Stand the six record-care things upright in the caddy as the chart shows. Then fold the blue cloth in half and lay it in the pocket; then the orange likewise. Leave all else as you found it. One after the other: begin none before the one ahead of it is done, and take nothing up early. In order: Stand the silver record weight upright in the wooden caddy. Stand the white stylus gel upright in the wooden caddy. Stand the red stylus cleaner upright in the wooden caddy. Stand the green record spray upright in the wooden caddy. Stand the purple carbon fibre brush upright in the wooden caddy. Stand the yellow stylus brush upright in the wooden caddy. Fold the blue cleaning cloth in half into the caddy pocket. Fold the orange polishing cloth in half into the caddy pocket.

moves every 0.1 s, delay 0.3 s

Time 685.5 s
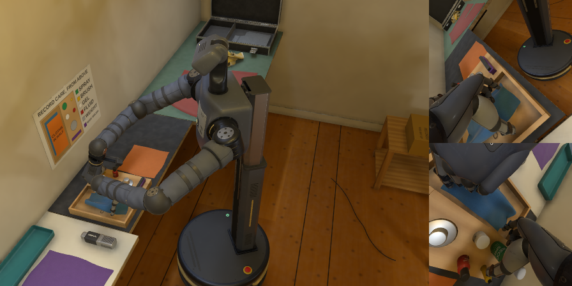C540 R378812553493580559462553424060t515497624i514599625m506543574r490540566l478539559e416763617 L406821521486599492455487411060t515505624i516403626m506456574r490460566l478461559e460746462

R494479481481498497500 L501473501502497498500e501484495
R492485481478497497500 L502473501503495496500
R491489481477497496500 L504474500504493495500
R490490481477497496500 L503475500504492494500
R491490481478498497500 L503476500505492493500
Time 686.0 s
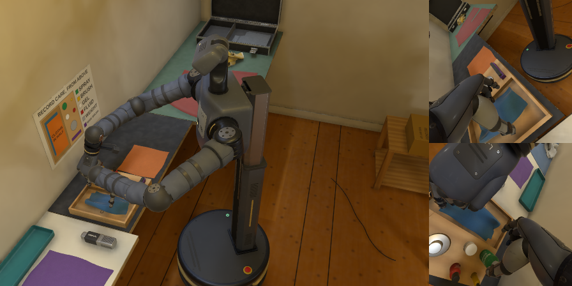C540 R376799543495593535467532411058t515497624i514597625m506543574r490540566l478539559e415762619 L407807521489599494459490409061t515505624i515401626m506456574r490460566l478461559e461739460

R492491483480498498500 L504479501505492493500
R495495490487499499500 L503487501503495496500
hold
L500500500
hold
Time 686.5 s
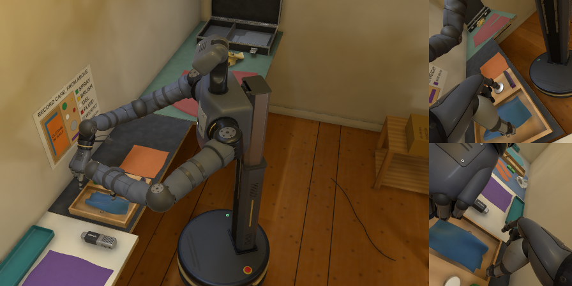C540 R372795532499600500472500404058t515497624i514597625m506543574r490540566l478539559e417767621 L409795521500600501471501404061t515505624i515401626m506456574r490460566l478461559e464737457

hold
hold
hold
R501500500
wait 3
Lm500500501
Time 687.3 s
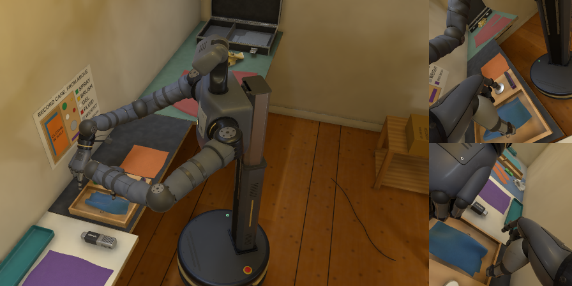C540 R372795532499600499471499404058t515497624i514597625m506543574r490540566l478539559e417767622 L409795521500600501471501404061t515505624i515401626m506456574r490460566l478461559e464737457

Lt500502500i501498499m500499510r500500503l501500501
Lt500504500i504495499m499487534r499498526l501502514
Lt500506499i505493499m498457548r497473551l499490538
Lt500505498i505496499m498443539r495448552l494460547
Lt500503499i503498500m499449518r498437529l491439531
Lm500474502l494447508
Li500497499m500490499
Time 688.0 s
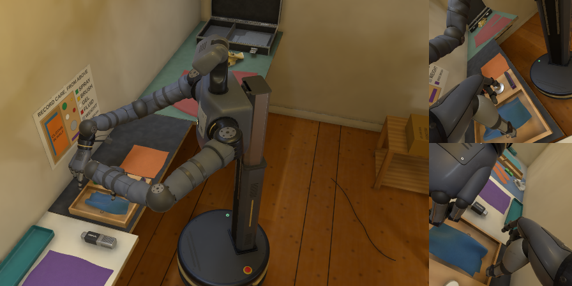C540 R372795532499600499471499404058t515497624i514597625m506543574r490540566l478539559e417767622 L409795521500600501471501404087t515510624i520396625m504421623r488439616l478453597e464737457

Lr501493499l501489495
Ll500494496
hold
Ri501500501m500500501
Rt500498500i502502500m500501511r500500503l501499501
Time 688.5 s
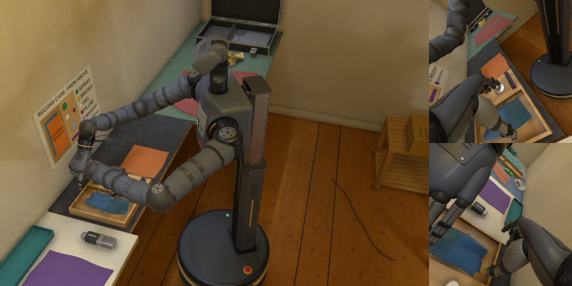C540 R372795532499600499471499404058t515497624i514597625m506543574r490540566l478539559e417767622 L409795521500600501471501404096t515512623i521394624m504394625r488393622l472398604e464737457

Rt500495499i504504500m499513533r499502526l501497515
Rt500492499i505505500m498542547r497527551l499509538
Rt500493499i505504500m498555539r496559551l495542547
Ri503504499m499545518r498559530l492565528
Ri501503499m500523503r500543506l494552508
Rm500513499l498530493
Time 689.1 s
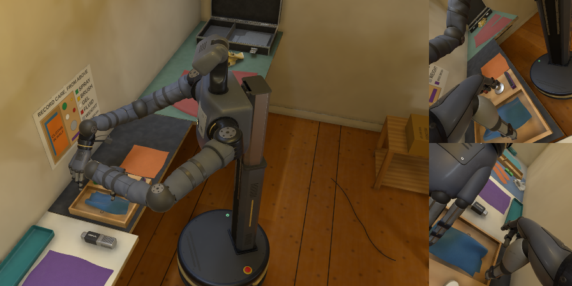C540 R372795532499600499471499404086t515489623i520603625m504577622r488562616l478547597e417767622 L409795521500600501471501404096t515512623i521394624m504394625r488393622l472399604e464737457

Rm500508500r500508499
Rl500505497
hold
hold
hold
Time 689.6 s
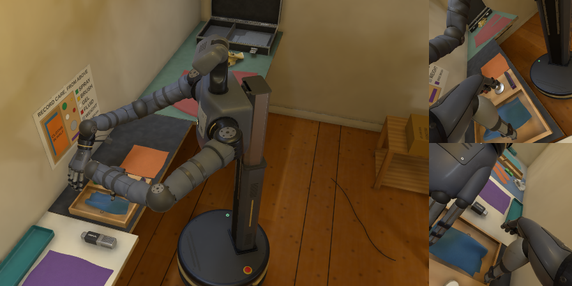C540 R372795532499600499471499404096t515488623i521606624m504606625r487606622l472602603e417767622 L409795521500600501471501404096t515512623i521394624m504394625r488393622l472399604e464737457

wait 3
R503488512500499499500t500512501i500489501m500493500r500493500l500493503 L504488512500499500500t500488501i500507501m500508500r500507500l500505503
R507477525t500515501i500484501m500488500r500488500l500490505 L509477525t500485501i500511501m500513500r500512500e495485503
R513477539m500488500l500495503e500497537 L514477538t500487501i500513501m500513500
R518485548t500505500i500495500m500490500r500491500l500498501 L518485547i500505500m500506500r500509500l500503501
R521493553t500502500i500499500m500495500r500496500 L521493552i500504500m500504500r500504500l500502501
R523499553r500497500 L522498554500500500500t500495500i500501500m500501500r500503500l500503501
R523501554 L523500554t500499500i500502500m500502500
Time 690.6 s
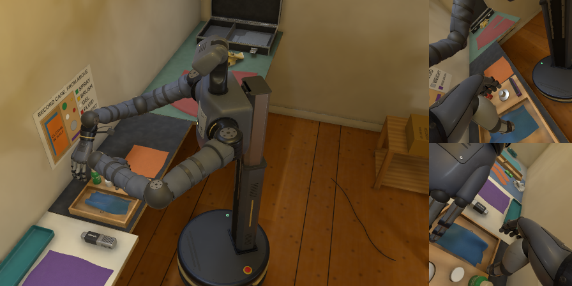C540 R376787544500600499472499404075t515502624i521590625m504594625r487595622l473593608e418766636 L413788533500600501472501404076t515498624i521407626m504407625r488405622l472404607e460732459

R523501554500500499500 L523500554t500495500i500502500r500501500l500502501e481496525
R523502554 L523502553t500502500i500501500l500501501e480493529
R523505553 L522505552
R520512549 L520511547l501500500
R516518543 L517517542
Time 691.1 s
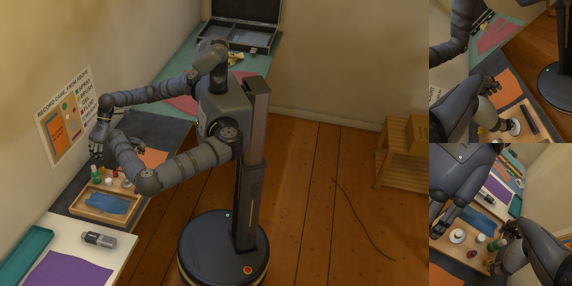C540 R388786573500600499472499404072t515504624i521590625m504591625r487591622l473593608e429768665 L425787563500600500472500404070t515494624i521410626m504409625r488409622l472407608e450729473

R513524535 L513524535
R511527530 L510527530e490512528
R509529526 L508529525l499500500e492511526
R507530523 L507529523
R506529521 L507528521
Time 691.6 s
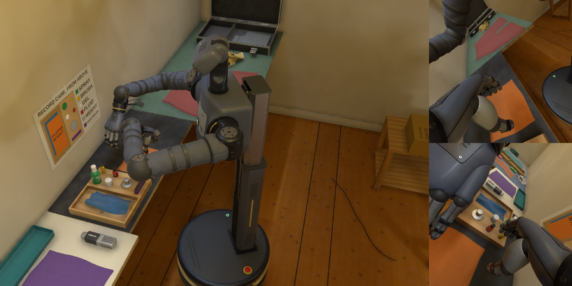C540 R397795597500600499472499404072t515504624i521590625m504591625r487591622l473593608e447763686 L434796586501600500472500404072t515496624i521410626m504409625r488409622l473407608e442734490

R506524518 L506524518l500499500
R504514511 L503515510
hold
hold
hold
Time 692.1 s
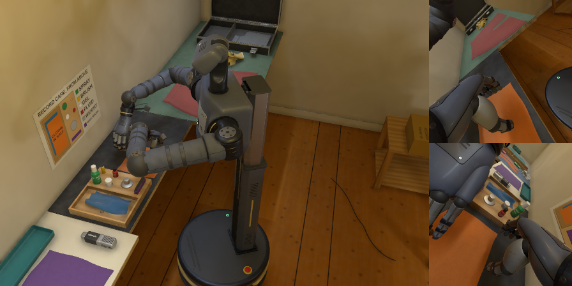C540 R401810609500600499472499404072t515504624i521590625m504591625r487591622l473593608e456760694 L438810598501600500472500404072t515496624i521410626m504409625r488409622l472408608e440741500

hold
hold
R500513499500501500500 L500513500500501500500
R499527498 L500526499
R499533497500501500500 L500532499500501500500
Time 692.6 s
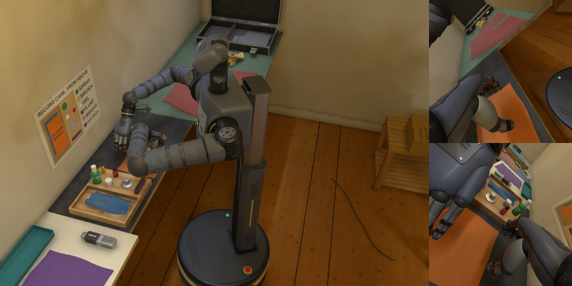C540 R401810609500600499472499404072t515504624i521590625m504591625r487591622l473593608e456760694 L438810598500600500472501404072t515496624i521410626m504409625r488409622l472408608e440741500

R499532498500501501500 L499532500e503517505
R500528499 L500528500
R500523500 L500522500
R500515499 L501515499
R501509499 L500509499
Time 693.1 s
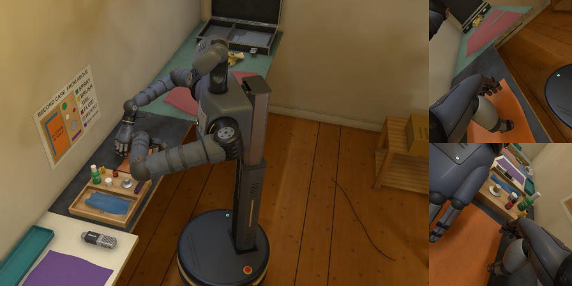C540 R400824608500600499470499404072t515504624i521590625m504591625r487591622l473593608e457767691 L437825598500600500470500404072t515496624i521410626m504409625r488409622l472408608e441750502

R500504500 L500504500
hold
hold
Rt500506500i500494500m500495500r500496500l500495501 Lt500495500i500504500m500505501r500504500l500507501
R500503500
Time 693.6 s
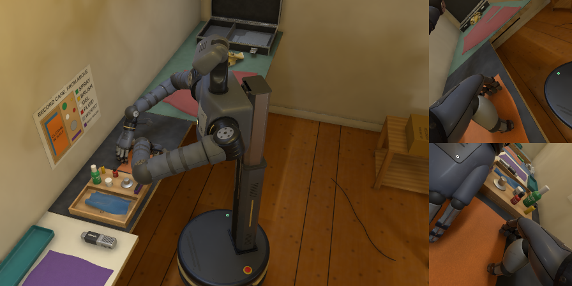C540 R400830608499600499470499405072t515503624i521590625m504591625r487591622l473593608e458769690 L438830597500600501471501404072t515497624i521410626m504409625r488409622l472408608e442754503

Rr500496500l500495501 Li500504500r500504500
Rt500502500i500496500m500495500r500496500l500496500 Lt500495500i500504500m500505500r500504500
Rr500495500 Lt500495500i500505500m500505500r500505500
Ri500499500m501500500r500495500 Lm500501500
Rt500510500i500497500m500498500r500496500l500498500 Lt500493500i500502500m500502500r500503500l500502500
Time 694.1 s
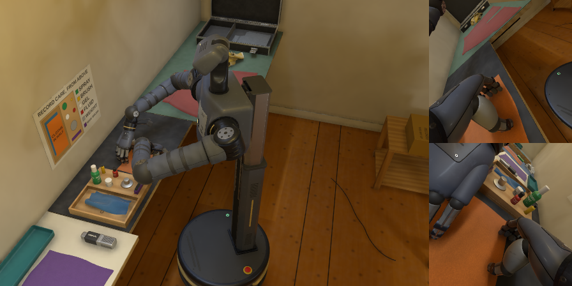C540 R400830608499600499470499404068t515504624i521584625m504589625r487587622l473586609e457769690 L438830598500600501471501404067t515494624i521414625m504411625r488413622l472415609e442754503

Rt501517500i500494500m500496500 Lt501487500i500505500m500505500r500502500
Rt501522499i500491499m500494500 Lt501481498i500509499m500507499r500502500l500502500
Rt501521499i500492499m500493500r500498500l500498500 Lt501482498r500502500l500502500
Rt501519498i500493499m500493499r500495500l500496500 Lt501483498i500509499m500508499r500505500l500504500
R500503499500500500500t501512499m500493500r500493500l500494500 Lt500493499i500508499m500506500r500507500l500507500
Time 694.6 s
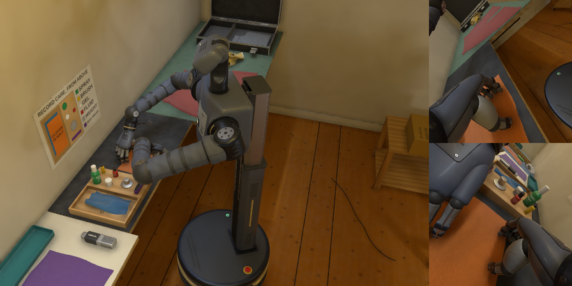C540 R400830608499600499470499405058t515510624i521577625m504587625r487581622l473583609e457769690 L438830598500600501471501404055t515486624i521419625m504414625r488418622l472417609e442753503

R500503499t500508499i500498500r500493500l500494500 Lt500500501i500507500m500505500r500508500l500507500
Rt500505500m500496501r500494500l500494500 Lt500504501m500504500r500506500l500506500
Rt500502500i500500501m500497500 Lr500505500l500505500
Rt500501500r500497500l500497500 Lt500504501m500502501
Rt500501500m500498500l500498500 Li500504500
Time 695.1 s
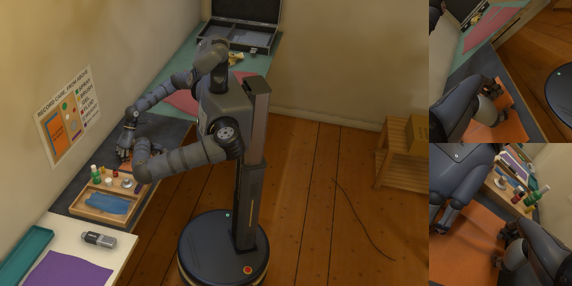C540 R400830608499600500470500404040t515520624i521571624m504580625r487573622l473575609e457769690 L438830598500600501471501404035t516473623i521424625m504423624r488427622l472425609e442754503

Rt500506500i500497500m500497500r500498500l500498500 Lt500499500i500506500m500502500r500501500l500501500
Rt501512498i500494499m500495499 Lt500493498i500509499m500504499r500502500l500501500
Rt501517497i500492498m500494499l500498500 Lt501487497i500512498m500505499l500502500e502505499
Rt501518496i500493498m500494499r500498500l500498500 Li500512498m500504499r500502500e503509499
Ri500495499m500495500r500497500l500497500 Lt501492498i500510498m500504499r500502500l500503500
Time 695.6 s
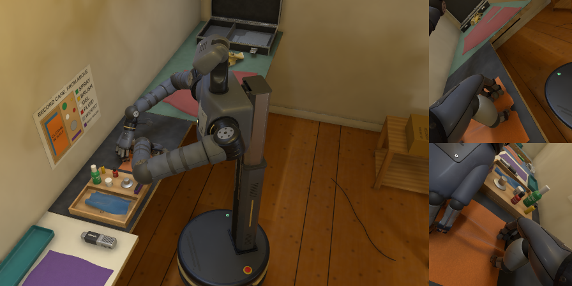C540 R400830608499600500470500404038t515520624i521568625m504576625r487569622l473572609e457769690 L438830598500600501471501404032t516473623i521426625m504427625r488431622l472429609e442754503

Rt501507499i500496500m500495500r500496500l500497500 L499502498499500501500t500495499i500508499m500504500r500503500l500503500
Rt500504500i500496500m500496500r500496500l500496500 L499502498r500503500l500503500
Rt500503500i500496500m500495500r500496500l500496500 L500502499499500500500t500497499i500505499m500503500r500503500l500503500
Rt500504499i500496499m500494499r500496500l500496500 Lt500496500i500504500m500503500r500503500l500503500
Ri500496500m500494500l500497500 Lm500503500r500503500l501503500
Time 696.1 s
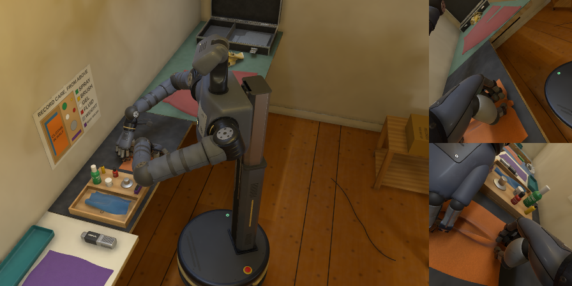C540 R400830607499600499471499404012t516538621i521559623m504571624r487565622l472568609e457769690 L437830598499600501471500404010t516460620i521439623m504433624r488434622l472432609e443756502

R500502501501500499500t500504500r500497500l500497500 Lt500497500m500503500l501503500
Rt500503500i500497500m500496500 Lt500496499i500504499m500504500r500503500l500503500
Rt500504499i500496499m501495500r500497500l500497500 Lt500496499m500504500r500504500l500503500
R501502502t500505498i500495498m501494499r500497500l500497500 Lt500496499i500505499l500503500
Rl500497500 Lt500495499m500502500
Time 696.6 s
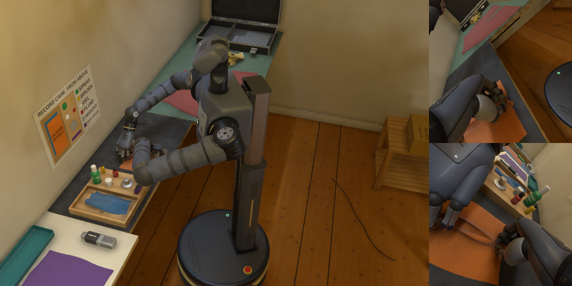C540 R400830607499600499471499404005t516541621i521556624m504566624r487560622l472562609e457769689 L438830598500600500471500404004t516457621i521441624m504437624r488438622l473437609e443756502

Rt500506498i500494498r500498500 Li500506499m500502500r500502500l500502500
Lt501494498m500502500l500502500
Rl500499500 Li500507499m500503500r500502500l500502500
Rm500498500r500499500 Lt501493497i500507498r500502500l500502500
Rt500506498i499493498l500499500
R500501501r500499500 L500502498t501492497i499508497m500502499r500502500l500502500
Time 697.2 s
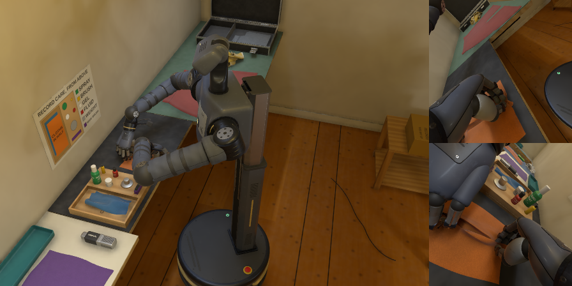C540 R400830608499600500471499404002t516542621i521556624m505561624r487557622l472559609e457769689 L437830598500600500471500404000t516457621i521442624m504440624r488443622l472441609e443756503

R500499501m500498500l500499500 L500500498
Rt500507498i499492498r500499500 L500499498
Rr500499500l500499500 Li500508498m500502500
Rm500498500r500498500l500499500 L500500500
Rt501509497i500491497l500498500
